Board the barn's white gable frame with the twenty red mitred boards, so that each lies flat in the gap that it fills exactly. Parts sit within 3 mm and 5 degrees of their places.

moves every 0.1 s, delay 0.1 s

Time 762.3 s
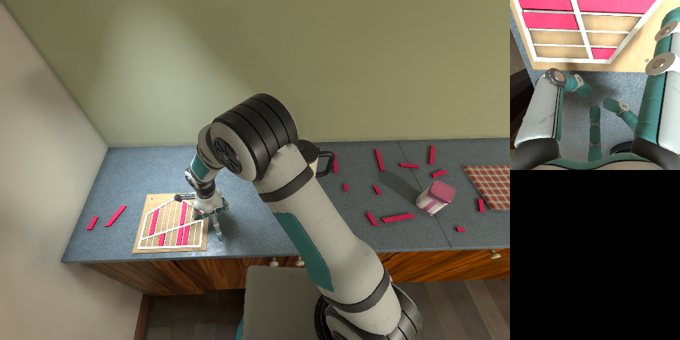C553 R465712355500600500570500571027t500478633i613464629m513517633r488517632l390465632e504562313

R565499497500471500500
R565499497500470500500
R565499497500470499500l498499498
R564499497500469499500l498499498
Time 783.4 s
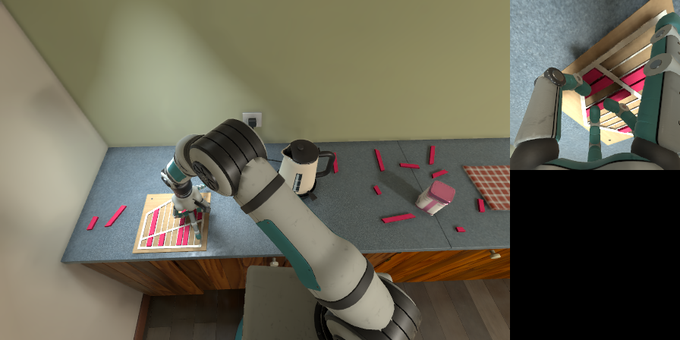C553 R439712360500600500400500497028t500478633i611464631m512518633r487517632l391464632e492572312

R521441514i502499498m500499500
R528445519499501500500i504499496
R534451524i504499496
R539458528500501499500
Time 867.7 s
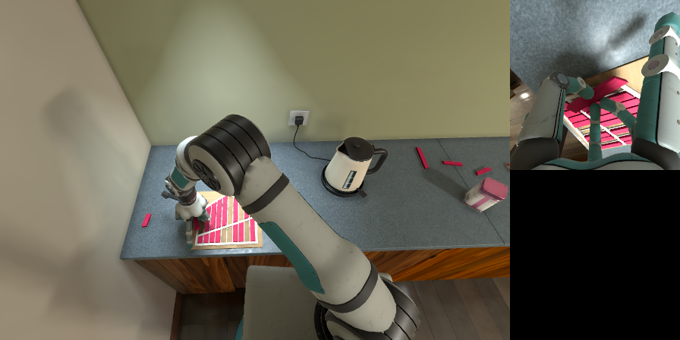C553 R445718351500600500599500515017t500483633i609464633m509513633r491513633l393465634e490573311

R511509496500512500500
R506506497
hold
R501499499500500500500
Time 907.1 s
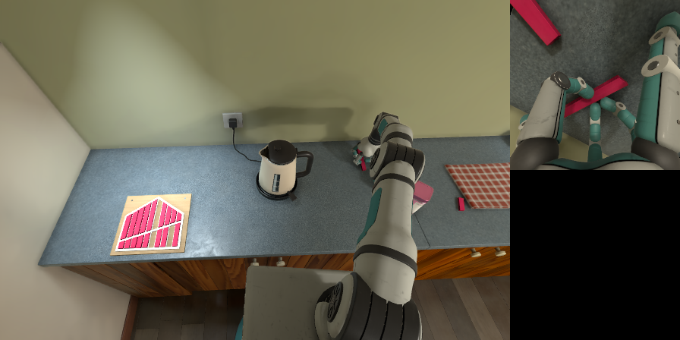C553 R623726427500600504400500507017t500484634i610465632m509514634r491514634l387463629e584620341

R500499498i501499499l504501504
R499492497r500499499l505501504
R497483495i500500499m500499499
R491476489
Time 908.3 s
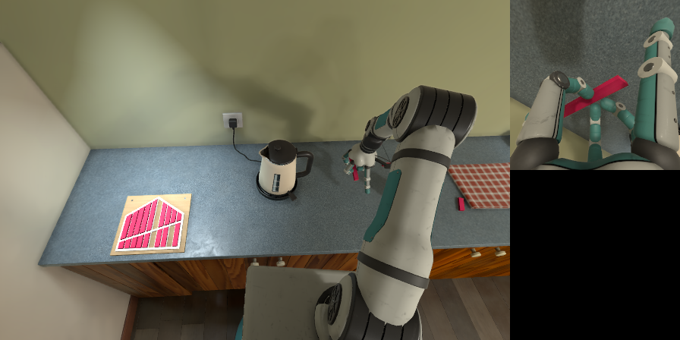C553 R598709397501600505400500505017t500483633i605466636m509513633r491514632l393465634e573571330

R456498451
R456500452499499501500
R454500453
R453500455498499500500
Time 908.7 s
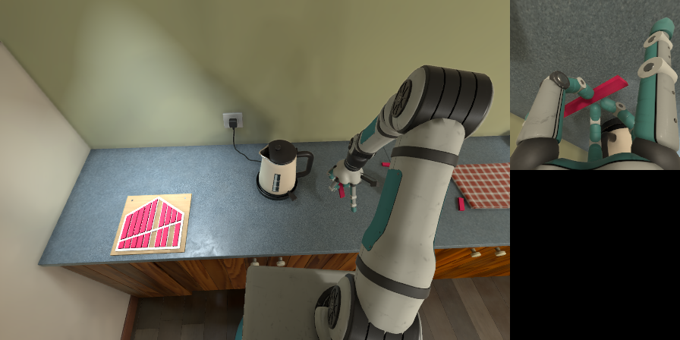C553 R578709377500600504400500504017t500483633i605466636m509514633r491514632l393465634e564559323

R452499457
R451499458499499501500
R449499460499499501500
R448500463499499501500
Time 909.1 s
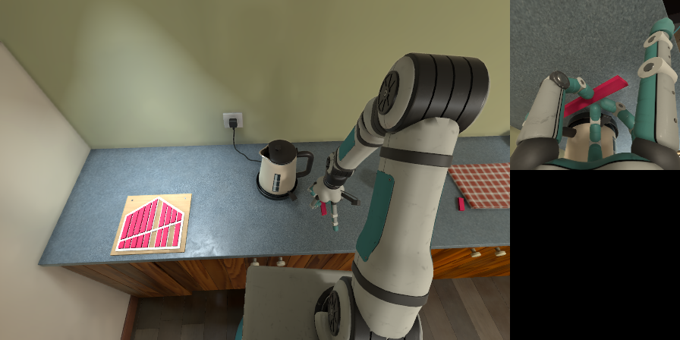C553 R557709359501600503400500503017t500483633i605466636m509513633r491514632l393466634e553552318

R445500467499499501500
R444499470499499501500
R442499475499499501500
R440499478498499501500
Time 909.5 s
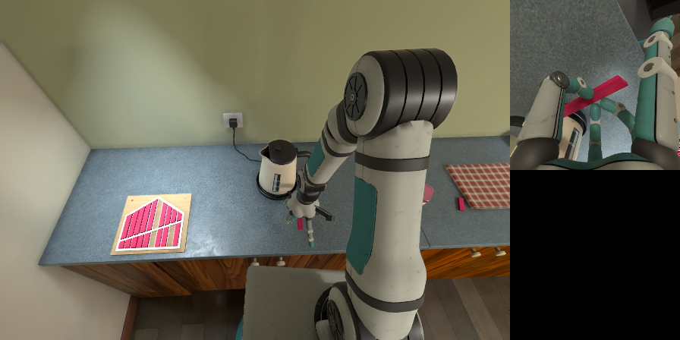C553 R533709346500600502400500502017t500483633i605466636m509514633r491514632l393466634e538549314

R438499483
R437499488499499501500
R437500492
R436500495499499501500
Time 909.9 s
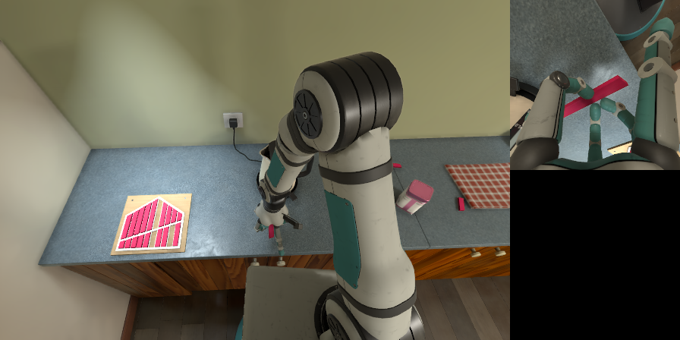C553 R506709341501600500400501500017t500483633i605466636m509514633r491514632l393466634e521550310

R435499499499499501500
R435499503499499501500
R436499505499499501500
R436499507499499501500
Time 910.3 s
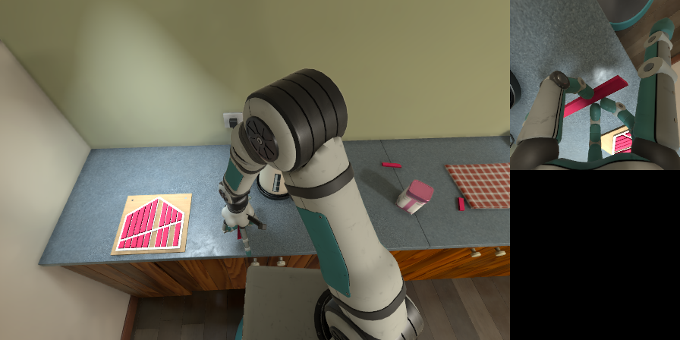C553 R478709341501600499400501499017t500483633i605466636m509513633r491514632l393466634e508555307

R436499508499499501500
R437499509
R437498510500499501500
R438498511
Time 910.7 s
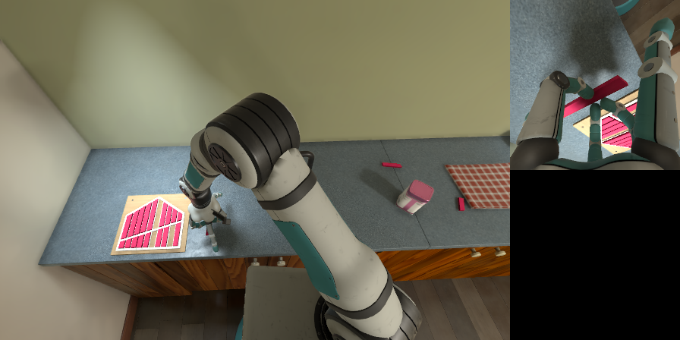C553 R450709345501600498400501498017t500483633i605466636m509513633r491514632l393466634e495564307

R438499512500499501500
R439500513
R439503514500499501500
R439506514
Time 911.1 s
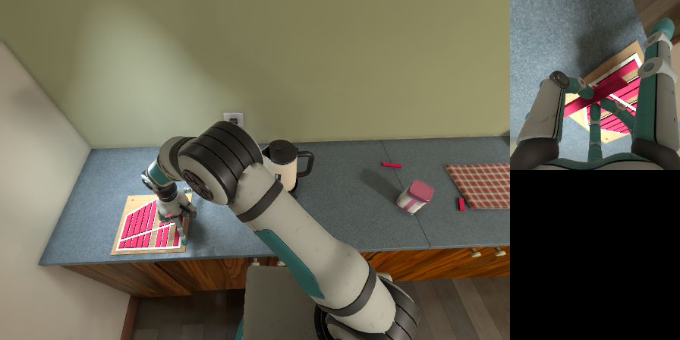C553 R423709351501600498400501496017t500483633i605466636m509514633r491514632l393466634e484578308

R446512512
R455518510
R469520508
R484518504
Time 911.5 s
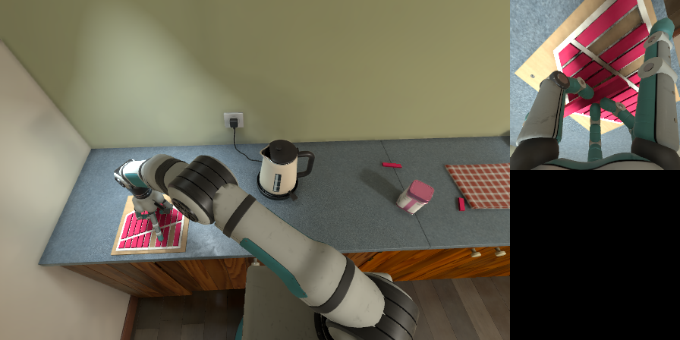C553 R403717356501600497400501496017t500483633i605466636m509514633r491514632l393466634e476600309

R495511501
hold
R501499499
hold
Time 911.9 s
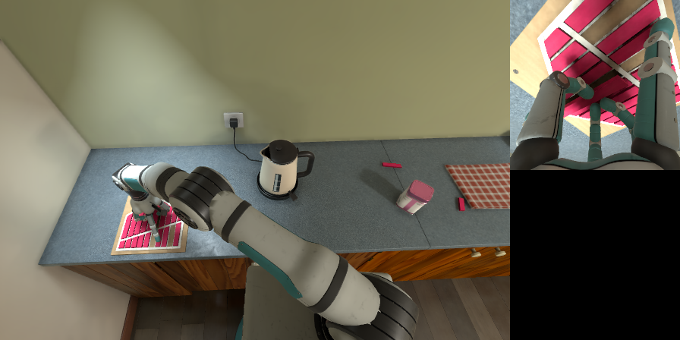C553 R401720356500600498400500496017t500483633i605466636m509513633r491514632l393466634e475604309

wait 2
R502499499
R503498499
R503498499
hold
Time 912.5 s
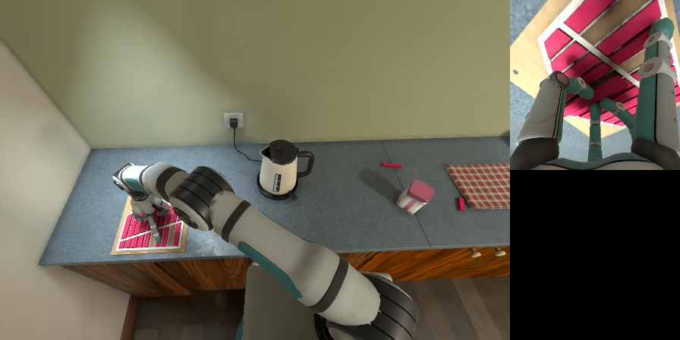C553 R402720356500600498400500496017t500483633i605466636m509513633r491514632l393466634e475604309

hold
R501499499500499500500
R501501499
R502503499500499500500
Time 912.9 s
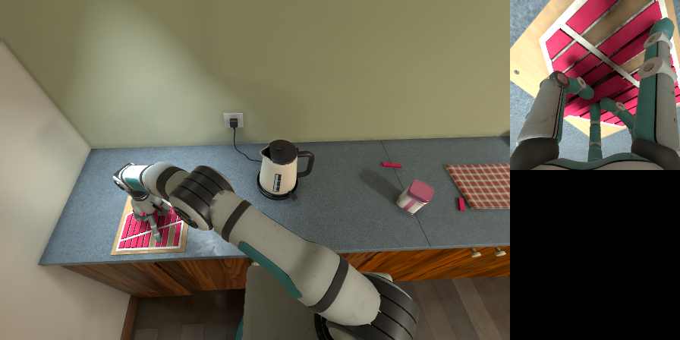C553 R402720357500600498400500495017t500483633i605466636m509513633r491514632l393466634e475604309

R502505499
R501505499i503499497m501499500r499499500
R501504499t500501500i501500499m500499500
R501503498t500499500i501500500m500501500r500501500
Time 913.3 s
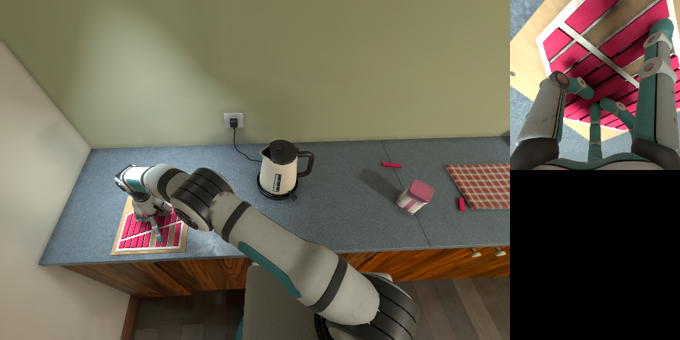C553 R402723357500600498400500495017t500483633i604466637m509513633r490513633l393466634e475606310

R501501499m500501500r500501500
Rt500498500m501501500
Rt500498500m501502500r499502500
Rt500496500m503503500r498503500l499500499
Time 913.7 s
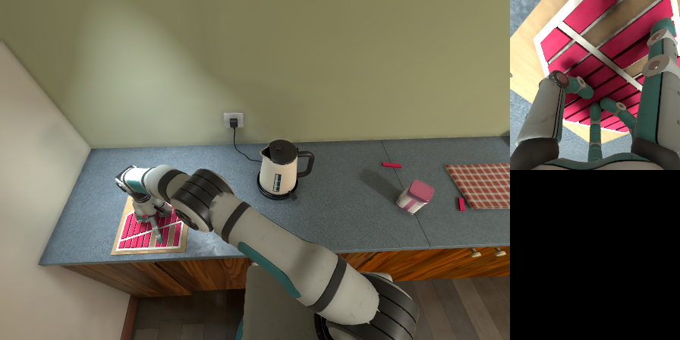C553 R402724357500600498400500495020t500481633i605466636m510515633r490514633l393466634e475607310

Ri504498497r497503500l497499497
Ri506498495l496498496
R503493498i506498495l496498496
R505486498i504499496
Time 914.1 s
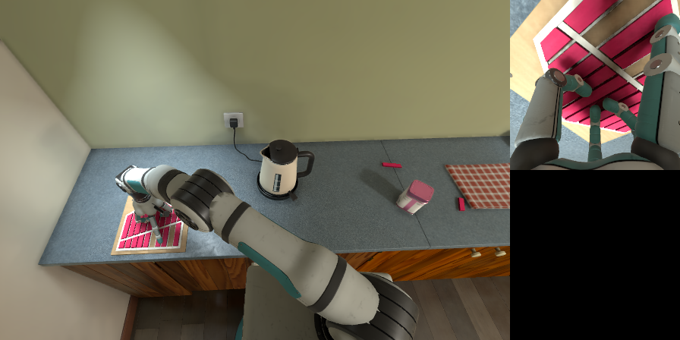C553 R402723356500600498400500495026t500478633i610464632m512517633r488517633l389464631e475606310

R517479495500501500500l498499499
R533475492500504500500
R547476489500507500500i504499496
R557482488500508500500i504498496
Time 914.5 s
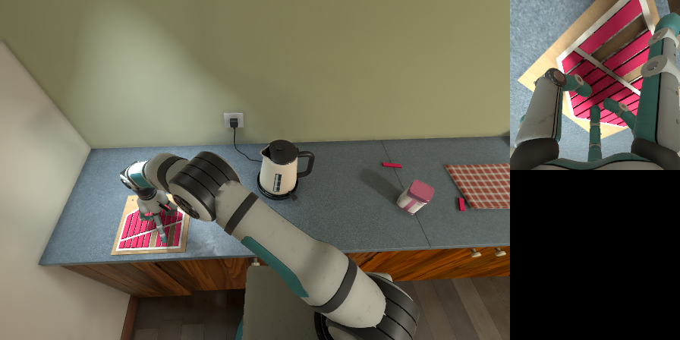C553 R415714354500600498400500500027t500478633i609465633m512517633r487517633l387463629e480587309

R563490488500510500500
R565495489500511499500
R565498490499511499500i504499497
R565499492499512499500
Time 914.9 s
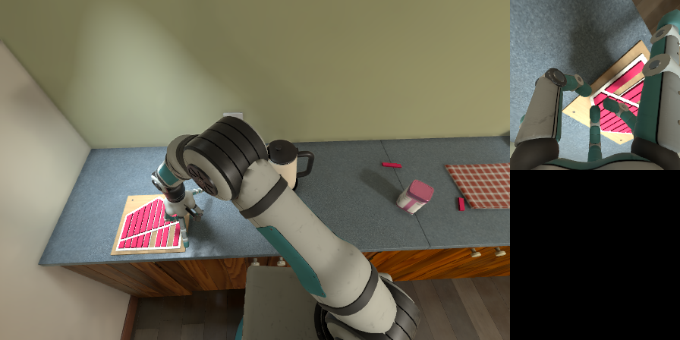C553 R441711350499600498401499516027t500478633i611464631m512517633r487517633l388463629e492569309

R565499494500513499500i502500498
R565499495500513499500
R565499497500513499500
R565499499500514499500
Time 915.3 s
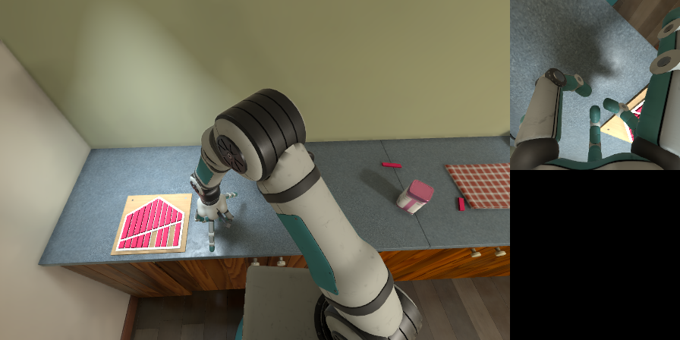C553 R469711348499600498406500535027t500478633i613464629m512517633r487517633l388463629e504560311

R565499501500515500500
R565499503500515500500
R565499505501515499500
R565500507501515499500
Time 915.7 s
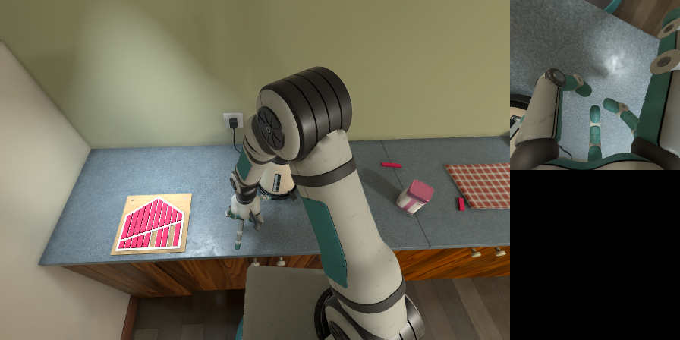C553 R497711350498600499417499555027t500478633i613464629m512517633r487517633l388463629e518555314

R564500509500515499500
R564499511500515499500
R563499514500516499500
R563499516500516499500
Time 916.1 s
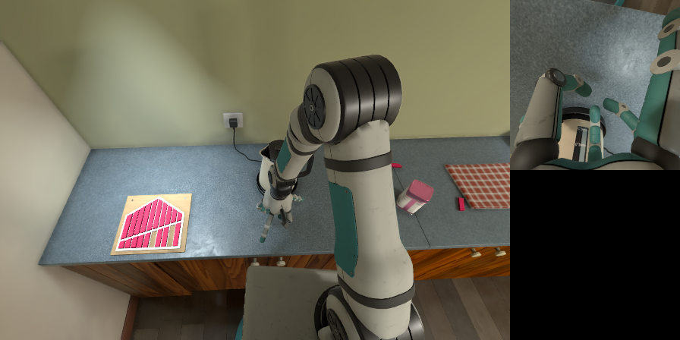C553 R524711354498600499432499573027t500478633i613464629m512517633r487517633l388463629e534553319

R562499519501516499500
R561499521501515499500
R560499524500515499500
R560500527500515499500
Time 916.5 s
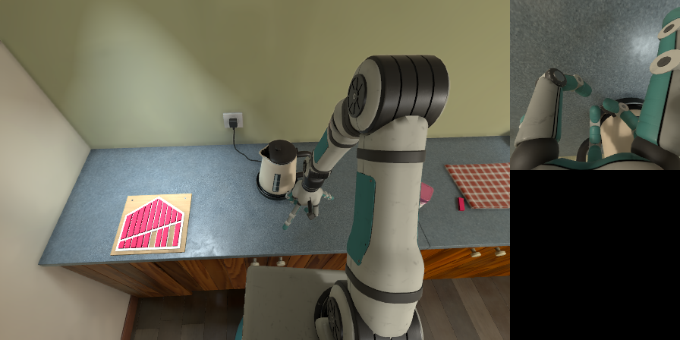C553 R550711364498600500451499587027t500478633i613464629m512517633r487517633l388463629e550555322

R559500529500515498500
R558499530500515498500
R556499532501514499500
R554499534501514499500
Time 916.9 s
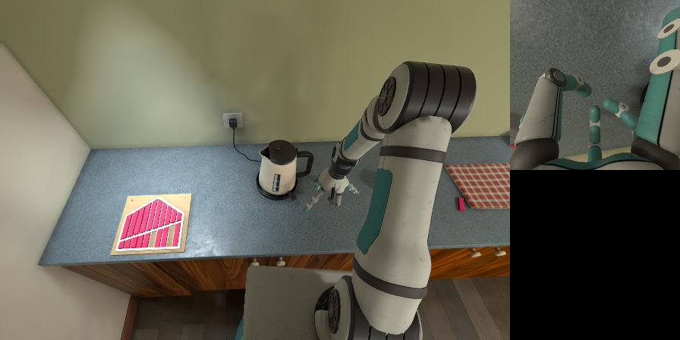C553 R575711377499600500471500596027t500478633i613464629m512517633r487517633l388463629e563561326

R553499536500514499500
R552499538500513499500
R550499540500512499500
R548499542501512500500
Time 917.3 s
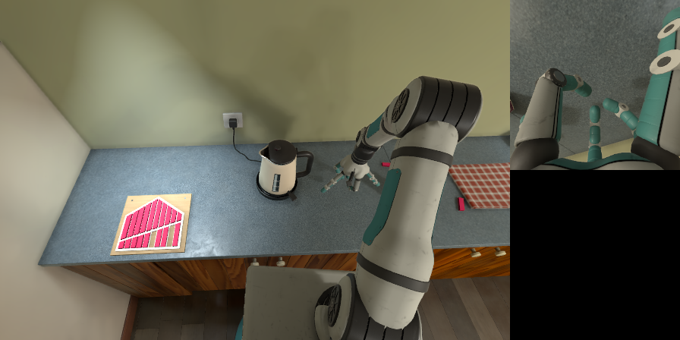C553 R598711393500600499490501600027t500478633i613464629m512517633r487517633l388463629e573572331

R545500542501511500500
R542501541501510499500
R538503539501509499500
R532507535501507499500
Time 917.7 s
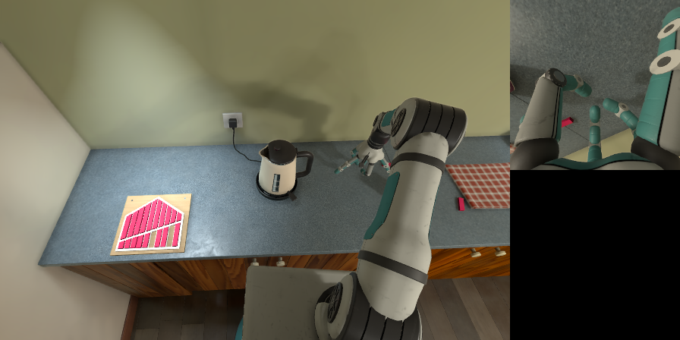C553 R616712411499600499506501600027t500478633i613464629m512517633r487517633l388463629e581590336

R527511531501506499500
R518513522
R509513511501502500500
R503508504
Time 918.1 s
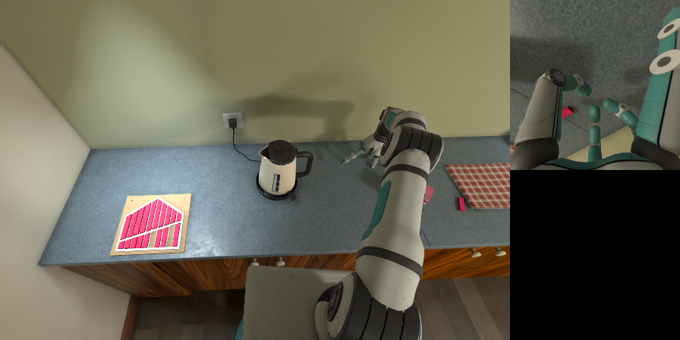C553 R624718421499600499512501599027t500478633i613464629m512517633r487517633l388463629e585608339

hold
hold
hold
hold
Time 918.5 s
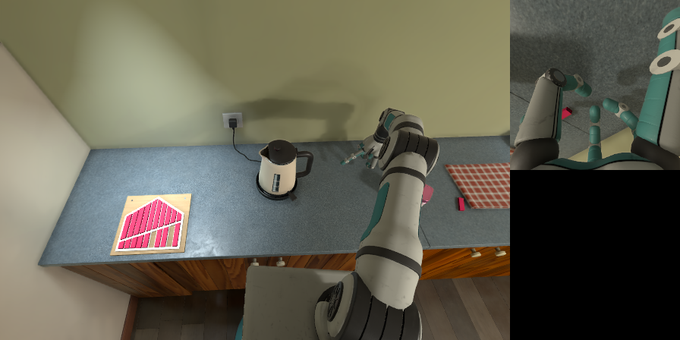C553 R624719421500600500512500599027t500478633i613464629m512517633r487517633l388463629e585609340

hold
R499499499
R498499499
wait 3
B500497500
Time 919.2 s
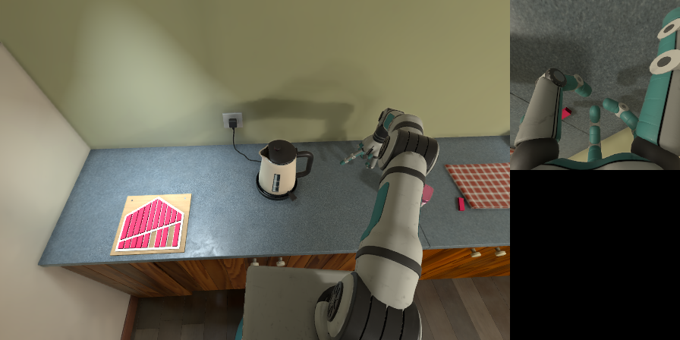C553 R624719421500600500512500599027t500478633i613464629m512517633r487517633l388463629e585609340

B502486500
B504470500
B505456499
B505449499
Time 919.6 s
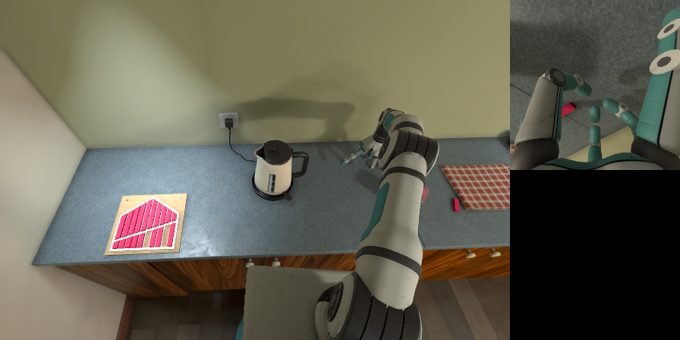C553 R626719421500600500512500599027t500478633i613464629m512517633r487517633l388463629e587609340

B506448499
B505454499
B504467499
B502483500
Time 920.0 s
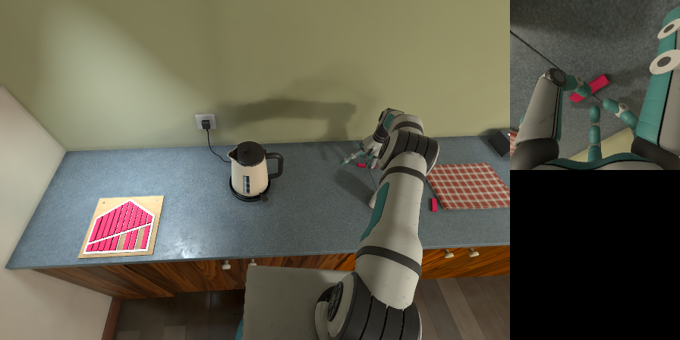C553 R623720421499600500512500599027t500478633i613464629m512517633r487517633l388463629e582609340

hold
hold
hold
hold
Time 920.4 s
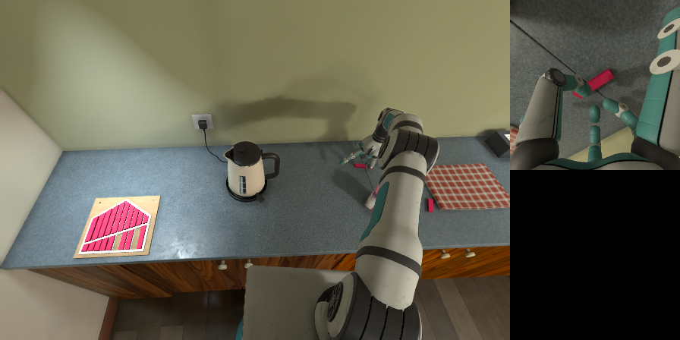C553 R624719422500600500512500599027t500478633i613464629m512517633r487517633l388463629e585609340

hold
hold
hold
hold
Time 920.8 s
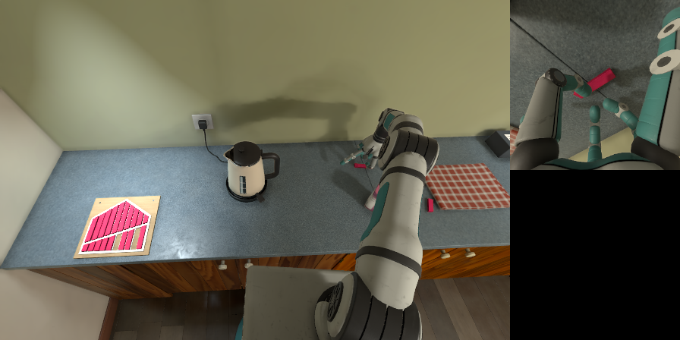C553 R624719421500600500512500599027t500478633i613464629m512517633r487517633l388463629e584609340

R499505498
R500512497500499500500
R500513497
R500510497500499500500
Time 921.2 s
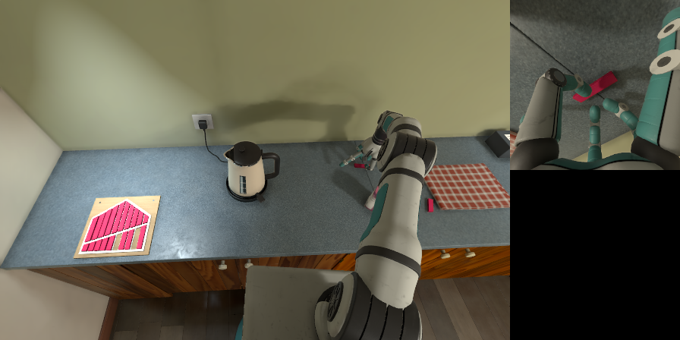C553 R624723421500600500512500599027t500478633i613464629m512517633r487517633l388463629e585612340

R499507498
R499505499
R499504499
Rt500502500m499498500r501499500
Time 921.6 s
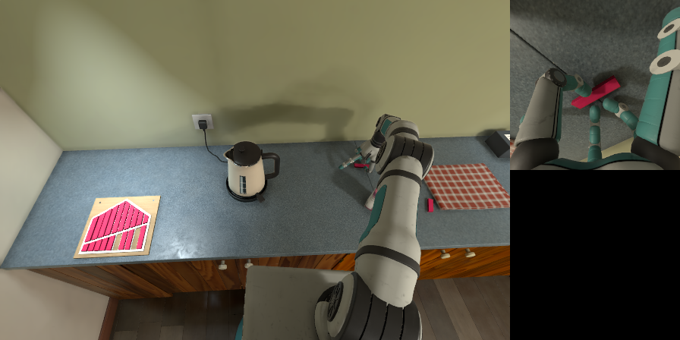C553 R624726421500600500511500599027t500478633i613464629m512517633r487517633l388463629e585614340

Rt500505500m497496500r503496500
R499499499t500505500m497496500
Rt500505500m497495500r503496500
Rt500505500m497495500r503496500
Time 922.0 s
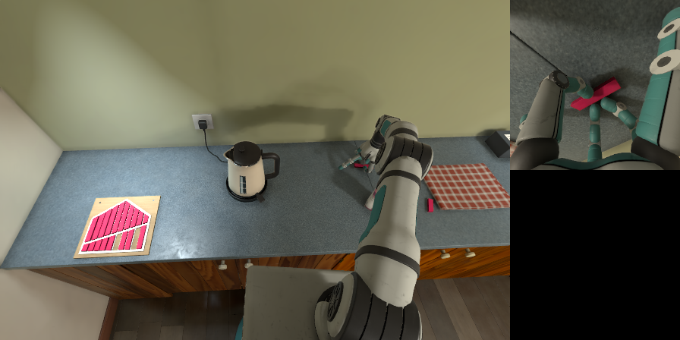C553 R624727421500600500511500599018t500483633i613464629m510514633r490514633l388463629e585615340

Rt500500499m500499499r503496500
Rt500501498i498500502m499498497r500499498
R499499498i496501503m499498497l502501502
R498492498t500502499i495501504r499500498
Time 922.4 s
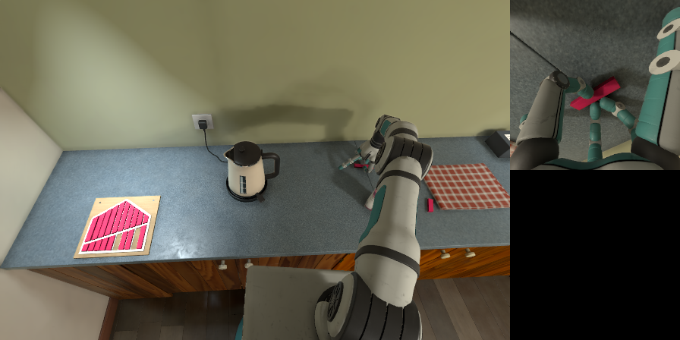C553 R624726421500600500511500599016t500483633i612464630m509513633r491513632l388463630e585614340

R494484496m500499500l503501502
R482477490500497500500i498501502l502501502
R469473482500494500500l502501502
R457477475500493500500l503501502
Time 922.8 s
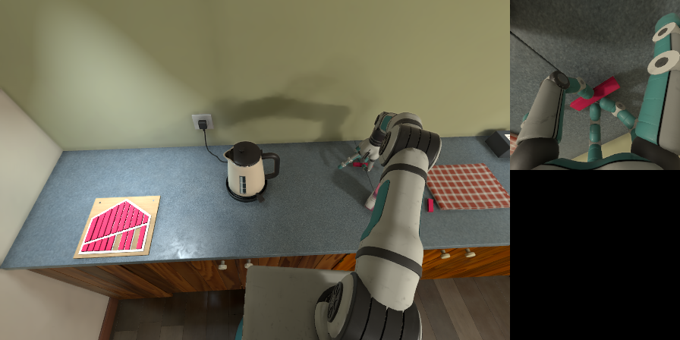C553 R616718417500600500507500600017t500483633i608465633m509513633r491513632l390464632e581599339

R449485471500492500500i499500501m500498499r499499500l501500501
R445492468500491500500
R445495466500490500500l501500501
R445498465499489500500l500500499
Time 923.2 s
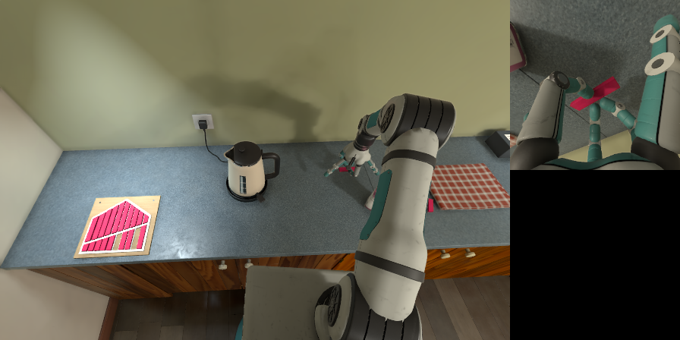C553 R594714404500600501493499600017t500483633i607465634m509513633r490513632l391465633e571578335

R445499465499488501500
R445500465499488501500l500500499
R446499465499488500500l501500501
R446499465500487500500
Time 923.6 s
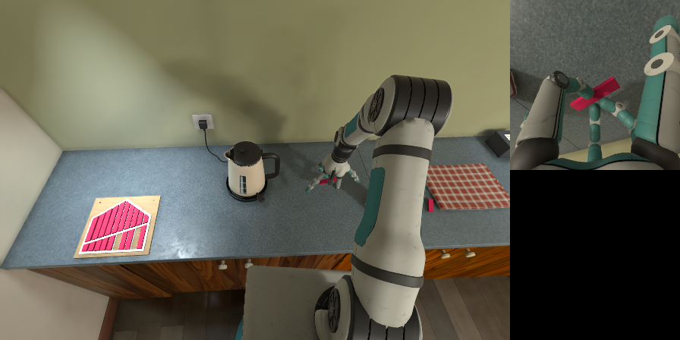C553 R570714389501600500476500597017t500483633i607465634m509513633r490513632l392465633e559567331

R446499465500487501500
R446499465499487501500
R446499465499486501500
R446500466500486501500
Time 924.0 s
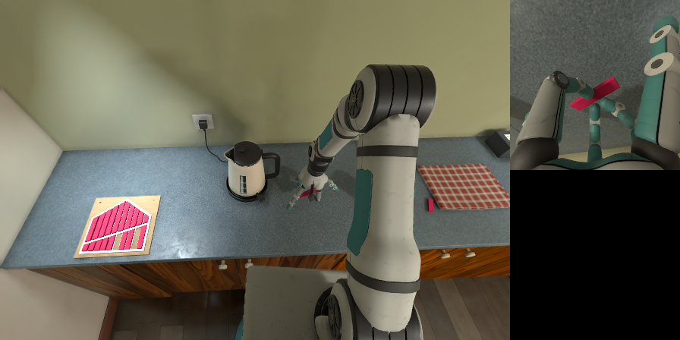C553 R546714374500600500456500590017t500483633i607465634m509513633r490513632l393465634e546560327

R446500467500486500500
R445499468500485500500
R444499468500485501500
R444499470500486501500
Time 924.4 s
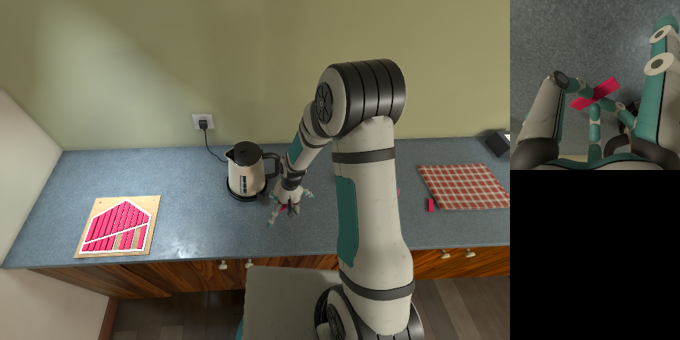C553 R522714361501600501438500578017t500483633i607465634m509513633r490513632l393465634e532557322

R444499471499486501500
R443499472499485501500
R442499474500485501500
R441499477500486501500
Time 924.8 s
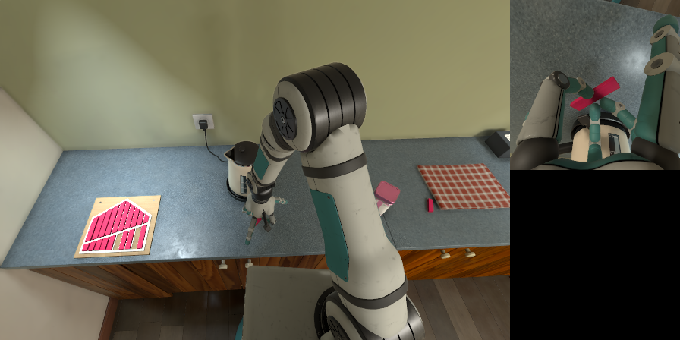C553 R497714349501600501422500563017t500483633i607465634m509513633r490513632l394465634e516556315

R440499478499486501500
R439500480499486501500
R438499482500486501500
R438499484500486501500
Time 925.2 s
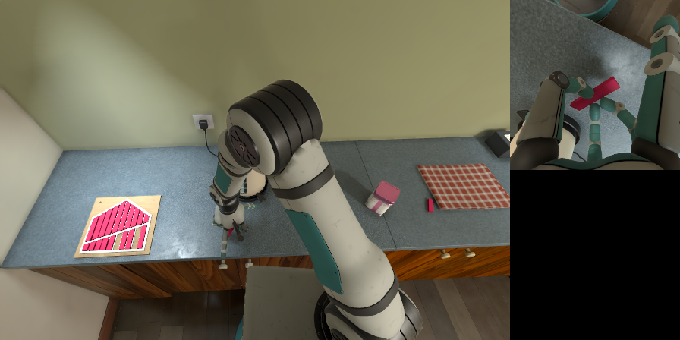C553 R471714340501600500411500545017t500483633i607465634m509513633r490513632l394465634e502559308

R438499486500486501500
R438499488500487501500
R437499490500488501500
R437499492499488501500
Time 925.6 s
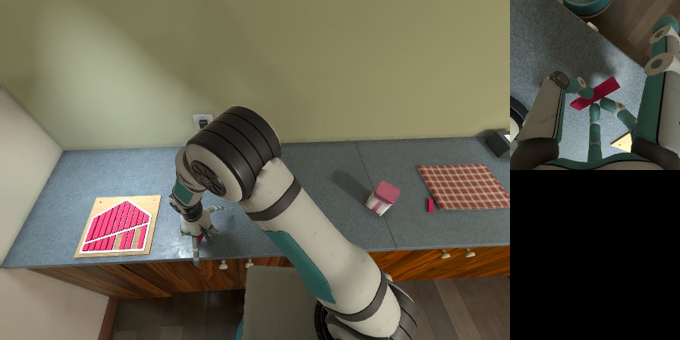C553 R443714335500600501404500526017t500483633i607465634m509513633r490513632l394465634e490566302

R437499494500488501500
R437499496500489501500
R437499497500489500500
R439500499500490500500
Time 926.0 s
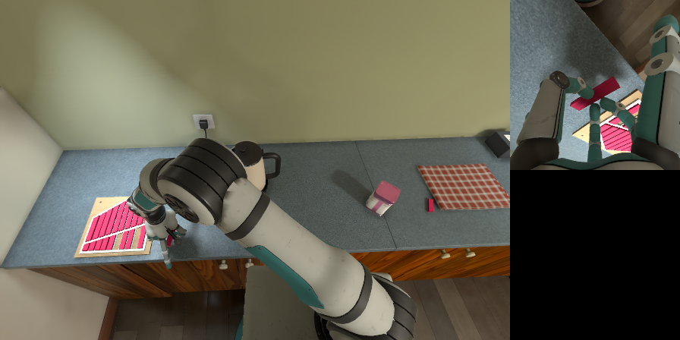C553 R416714334501600500400501509017t500483633i607465634m509513633r490513632l394465634e479578299

R440501500500491501500
R447505502500493502500
R454510503500494501500
R467513503500496501500
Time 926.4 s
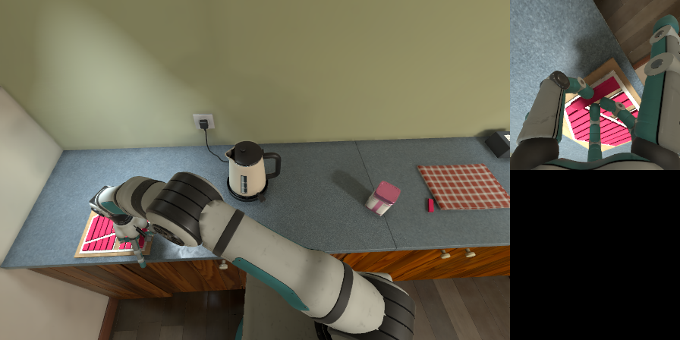C553 R392717335501600500400501498017t500483633i607465634m509513633r490513632l394465634e470598298

R481513501
R492509500501499502500
hold
hold
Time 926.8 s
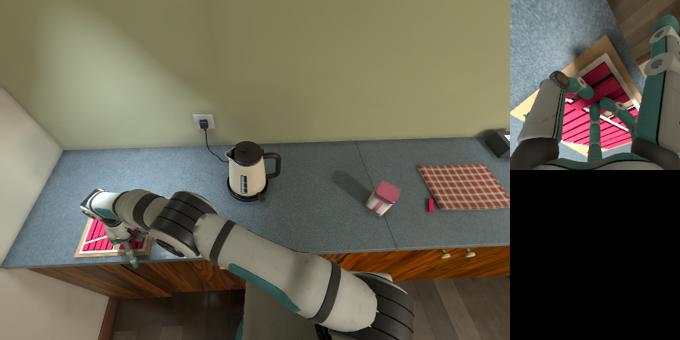C553 R387721335500600500400500495017t500483633i607465634m509513633r490513632l394465634e468607298

hold
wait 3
R502499500
hold
hold
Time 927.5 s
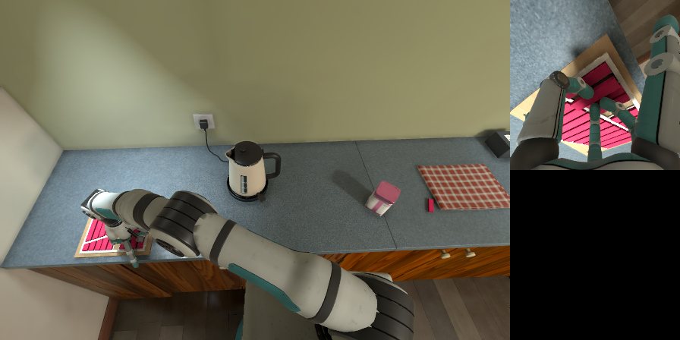C553 R387721335500600500400500495017t500483633i607465634m509513633r490513632l394465634e468607298

hold
R503500499
R503501498
R503502499
R502503499
